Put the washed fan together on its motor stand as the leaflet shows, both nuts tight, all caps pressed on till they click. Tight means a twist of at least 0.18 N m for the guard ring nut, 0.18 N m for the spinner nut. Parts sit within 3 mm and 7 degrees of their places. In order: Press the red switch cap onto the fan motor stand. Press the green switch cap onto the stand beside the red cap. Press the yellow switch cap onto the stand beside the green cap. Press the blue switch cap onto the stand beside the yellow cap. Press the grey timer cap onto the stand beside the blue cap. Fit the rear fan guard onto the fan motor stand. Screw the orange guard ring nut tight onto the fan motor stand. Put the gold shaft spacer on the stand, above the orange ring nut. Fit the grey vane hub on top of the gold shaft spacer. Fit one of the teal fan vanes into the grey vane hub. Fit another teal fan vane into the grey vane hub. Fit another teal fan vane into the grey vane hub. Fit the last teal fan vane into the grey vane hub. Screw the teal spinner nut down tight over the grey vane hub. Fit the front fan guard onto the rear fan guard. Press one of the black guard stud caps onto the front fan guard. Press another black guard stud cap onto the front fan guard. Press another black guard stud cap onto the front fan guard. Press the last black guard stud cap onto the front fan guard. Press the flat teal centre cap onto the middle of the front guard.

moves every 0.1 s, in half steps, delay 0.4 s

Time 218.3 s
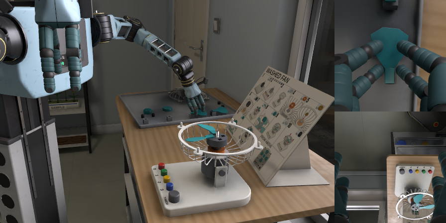C520 R456526371500600500474500597112t519434631i519566631m481566631r481434631e387491345 L534608557534593513534501406013t518514631i519485631m481484631r481515632e456523584

Lt500496500i500505500
Lt500498499i500504498m500504499r500494498
Lt500493496i500513493m500514495r500484493
Lt500498498i500505497m500506498r500492497
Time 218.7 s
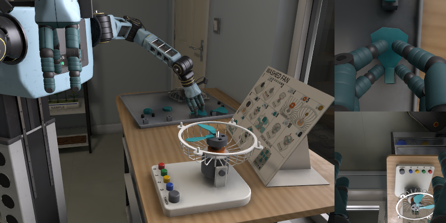C520 R456526371500600500474500597112t519434631i519566631m481566631r481434631e387491345 L534608557534593513534501406002t518508631i519490631m481484631r481515632e456523584

Lt500499499i500503498m500503499r500495498
Li500502499m500503499
hold
hold
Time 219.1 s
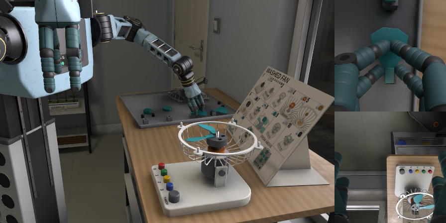C520 R456526371500600500474500597112t519434631i519566631m481566631r481434631e387491345 L534608557534593513534500406000t518506631i519494631m481486631r481513631e456523584

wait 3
L498494502
L498490502
L498482502
L498478500
L498470500
L498466498
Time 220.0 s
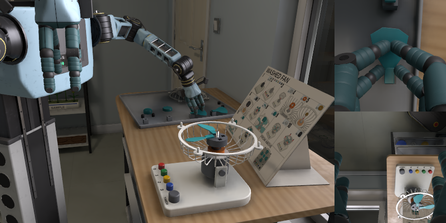C520 R456526371500600500474500597112t519434631i519566631m481566631r481434631e387491345 L534608557534593513534501406000t518507630i519493630m481485631r481513631e456523584

L499458488500504500500
L501450470500510500500
L501440432500522500500
L502432398500534500500
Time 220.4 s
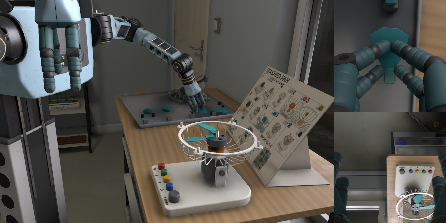C520 R456526371500600500474500597112t519434631i519566631m481566631r481434631e387491345 L534605557534593513534500406000t518507630i519493630m481486631r481512631e454523585

L503426366500544500500
L505422346500552500500
L504422336500554498500
L503422331500556498500
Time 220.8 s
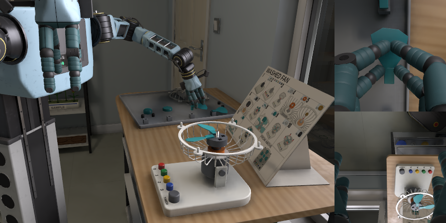C520 R456526371500600500474500597112t519434631i519566631m481566631r481434631e387491345 L535598553535593511530500405000t518507630i519493630m481486631r481512631e453523585

L503424329500558498500
L501426329500558500500
L501430327498558500500e601460430
L501436325498558500500
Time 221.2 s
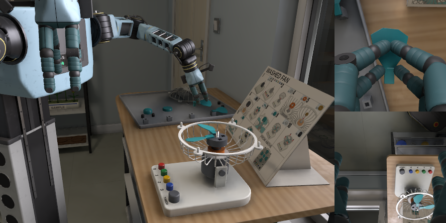C520 R456526371500600500474500597112t519434631i519566631m481566631r481434631e387491345 L536587532537593503506501400000t518507630i519493630m481486631r481512631e461520582

L502442323498560500500
L500446321498560500500
L500454319498562500500
L498460319498562500500
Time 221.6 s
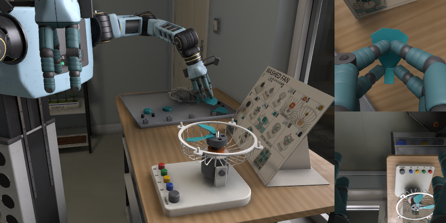C520 R456526371500600500474500597112t519434631i519566631m481566631r481434631e387491345 L536576506536593493476501403000t518507630i519493630m481486631r481512631e476516575

L500468317498562500500e571472368
L498474315498562498500e562478359
L498480315496562498500e551486356
L498484315496562498500
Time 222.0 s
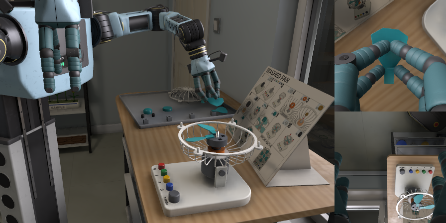C520 R456526371500600500474500597112t519434631i519566631m481566631r481434631e387491345 L537568479532593482448502415000t518507630i519493630m481486631r481512631e491510560

L498490319496562498500
L499496325496560498500
L499510349496552498500
L498524379496542500500
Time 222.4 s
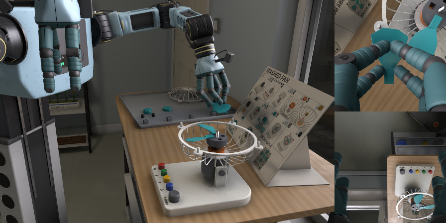C520 R456526371500600500474500597112t519434631i519566631m481566631r481434631e387491345 L537563451524593473423502436000t518507630i519493630m481486631r481512631e501506539

L499538426
L500546462496514498500
L501540488
hold
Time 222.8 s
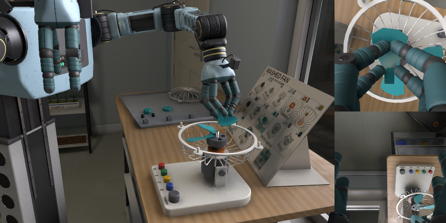C520 R456526371500600500474500597112t519434631i519566631m481566631r481434631e387491345 L536563424515593467407501463000t518507630i519493630m481486631r481512631e505508516

hold
hold
hold
hold
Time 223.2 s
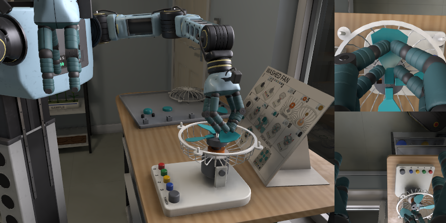C520 R456526371500600500474500597112t519434631i519566631m481566631r481434631e387491345 L536569414511593464403501474000t518507630i519493630m481486631r481512631e504512506

hold
hold
L499498506
hold
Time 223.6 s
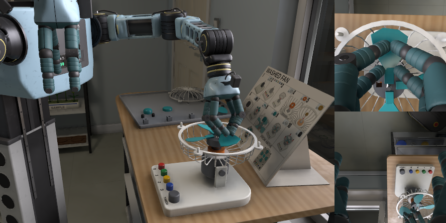C520 R456526371500600500474500597112t519434631i519566631m481566631r481434631e387491345 L536570414511592464403502474000t518507630i519493630m481486631r481512631e504513506

L499498506
hold
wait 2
L500504504496498502500
L499508506494496501500
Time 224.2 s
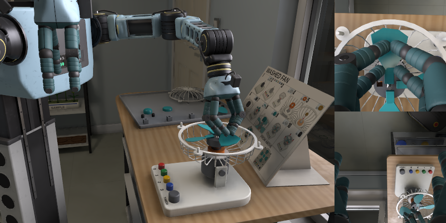C520 R456526371500600500474500597112t519434631i519566631m481566631r481434631e387491345 L536570414511592464403502474000t518507630i519493630m481486631r481512631e504513507

L499512506494496501500
L499514506
L500510504498498500500
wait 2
L498500504
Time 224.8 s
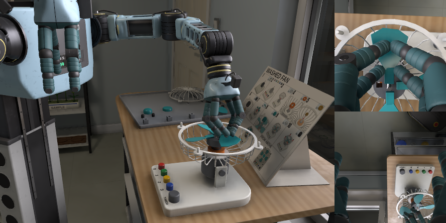C520 R456526371500600500474499597112t519434631i519566631m481566631r481434631e387491345 L536571415511592462404500473000t518507630i519493630m481486631r481512631e505514508

hold
hold
hold
hold
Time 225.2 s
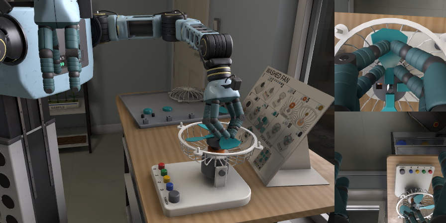C520 R456526371500600500474500597112t519434631i519566631m481566631r481434631e387491345 L537572415512591461404500472000t518507630i519493630m481486631r481512631e505514508

L498502504
L498506504
L498508504
L498510504
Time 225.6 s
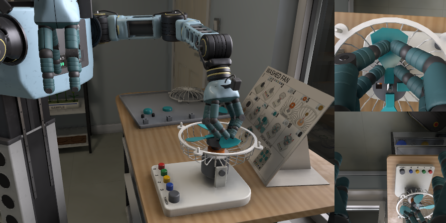C520 R456526371500600500474500597112t519434631i519566631m481566631r481434631e387491345 L537573415512591461404500472000t518507630i519493630m481486631r481512631e505514509

L498510504
L498510504
L500508504
hold
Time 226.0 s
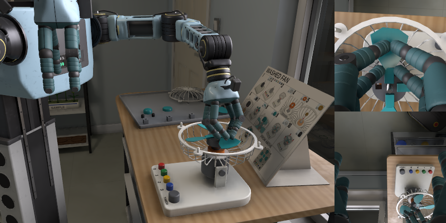C520 R456526371500600500474500597112t519434631i519566631m481566631r481434631e387491345 L536573415512591461404500472000t518507630i519493630m481486631r481512631e505515509

hold
hold
hold
Lt500501500i500499499m500502499r500497499
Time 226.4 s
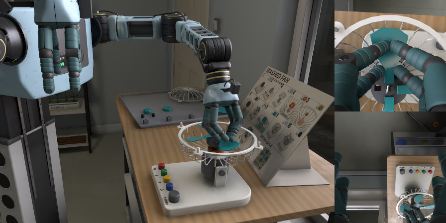C520 R456526371500600500474500597112t519434631i519566631m481566631r481434631e387491345 L536575415512591461404500472000t518507630i519493630m481486631r481512631e505515509

Lt500507500i500494500m500499500r500502500
Lt500510500i500490500m500497500r500505500
Lt500509501i500490501m500497501r500505500
Lr500505500
L498496502
L498476504t500501500r500503500
